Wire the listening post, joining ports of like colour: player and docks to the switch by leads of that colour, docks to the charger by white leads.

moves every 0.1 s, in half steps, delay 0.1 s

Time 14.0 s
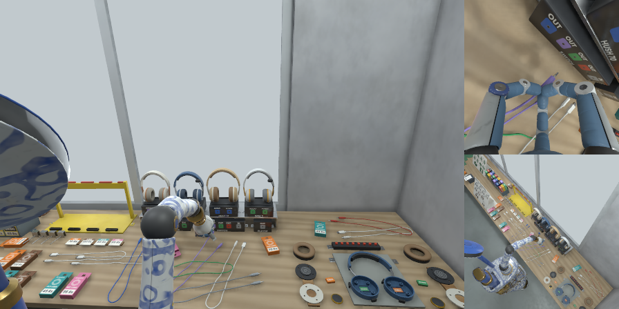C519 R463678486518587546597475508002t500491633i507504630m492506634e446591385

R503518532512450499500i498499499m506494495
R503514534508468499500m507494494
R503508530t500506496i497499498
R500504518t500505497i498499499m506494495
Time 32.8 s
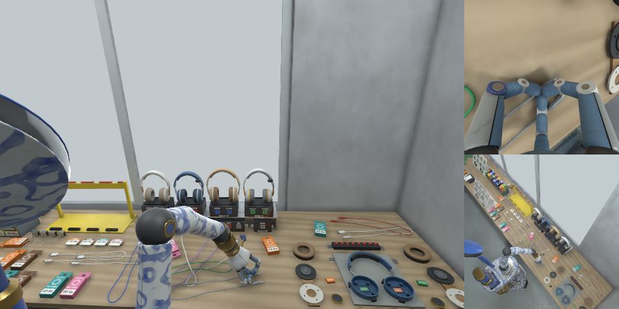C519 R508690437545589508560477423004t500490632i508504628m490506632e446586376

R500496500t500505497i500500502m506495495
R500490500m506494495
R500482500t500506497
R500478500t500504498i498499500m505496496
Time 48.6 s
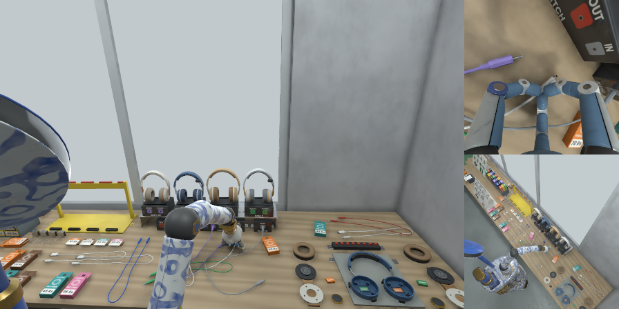C519 R492687482512589544595478520005t500491632i510506629m492506632e459594388

R500472500m506495496
R500468500t500504498
R500466500
R500478500
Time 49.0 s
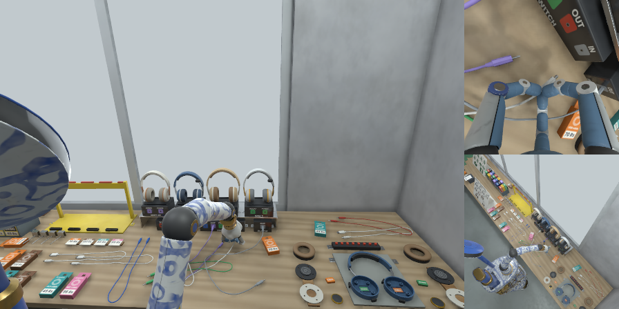C519 R492681482512589544595477520003t500491632i508504628m492506632e459593386

hold
R500500500i500500501m505495496
hold
R500496498i501501502
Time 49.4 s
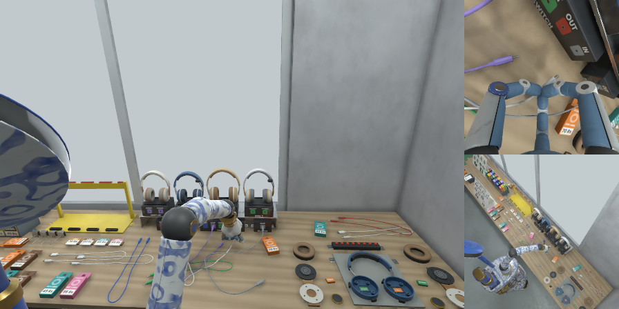C519 R492679482512589544595477520002t500491632i508504628m492506633e458592385

R504476496m504496497
R513454491500498500500t500504498
R541436485500494500500
R569432482500490500500
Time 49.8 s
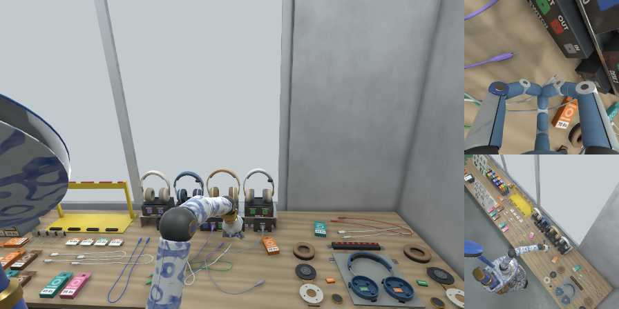C519 R494673481511589544595477521002t500491633i508505629m492507633e458591383

R599446488500486500500
R618468498502484500500
R618486524502484498500i500500501m505495496
R604494549502484498500
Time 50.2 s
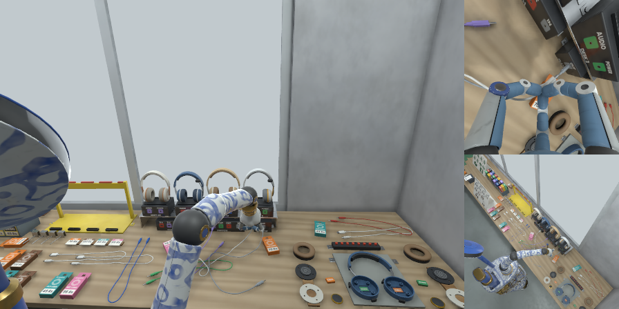C519 R515663479507589546593477530002t500492633i508505629m492507633e467592382

R568500569502488498500
R542504575t500505497i499499500m506494495
R517504563502498498500i498499499m507494494
R508504547
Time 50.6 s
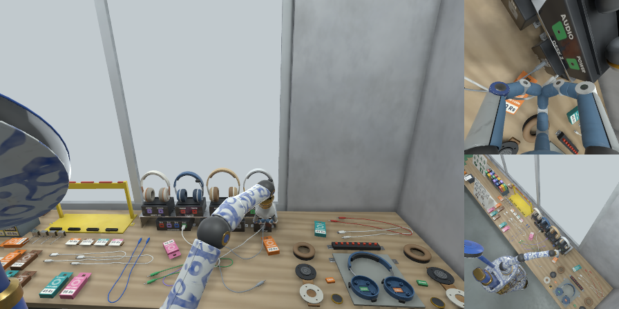C519 R528663493504588546590476536002t500492633i507504629m492507633e479607395

R500502526t500506496
R499500510t500504497i501500501m505495496
hold
hold
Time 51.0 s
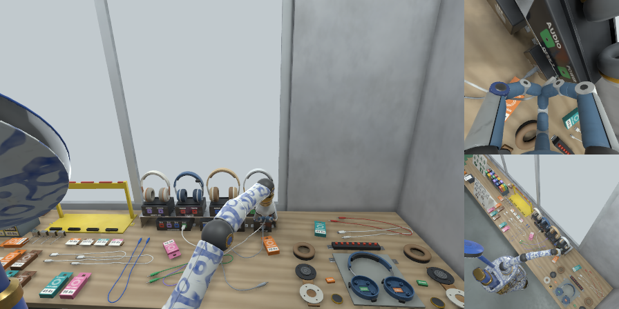C519 R528663497505588547590476536002t500492633i507504629m492507633e481613401

hold
hold
hold
hold
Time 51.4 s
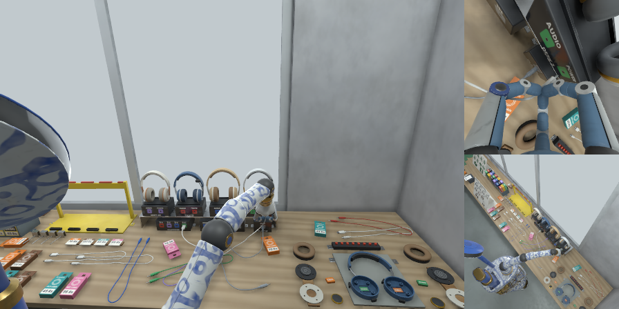C519 R528663497505588547590476536002t500492633i507504629m493507633e481613400

hold
R501496508504500500500
R501492516508498501500
R503496514
R505502508
R504506504
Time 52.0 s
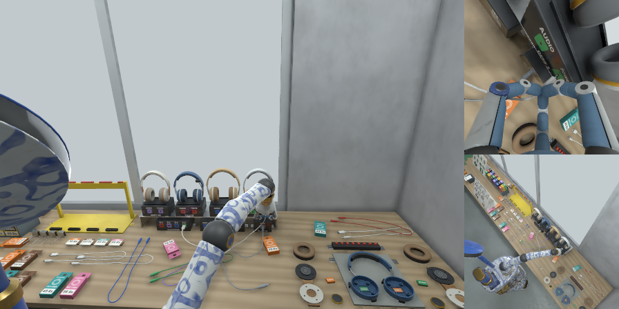C519 R529662499504586550590475536002t500492633i507504629m493507633e482614401

R504508504
R501504506
R499498508
Rt500505497i500500501m506494495
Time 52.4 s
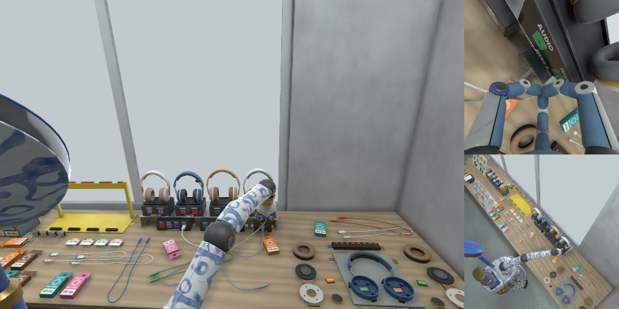C519 R530663500504586550590475536002t500492633i507504629m492507633e483616402

Ri499500500
Rt500506496m507494494
hold
Rt500508495i497498498m510493492
R499500506t500513491i491495493m516489486
R499500508t500517486i485492487m521486478
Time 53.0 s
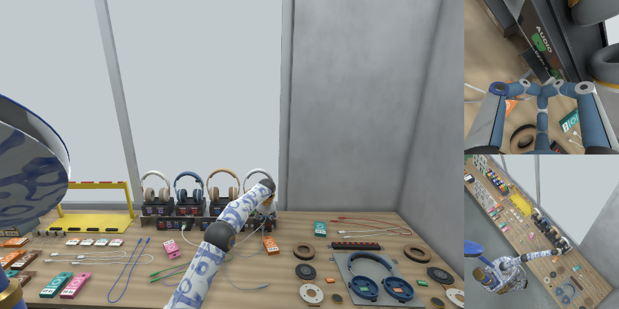C519 R529663501504586550590475536002t500491633i507504629m492506633e483616402

R499500510i486492487
R499500512m521485478
R499502514t500517487
R498502518
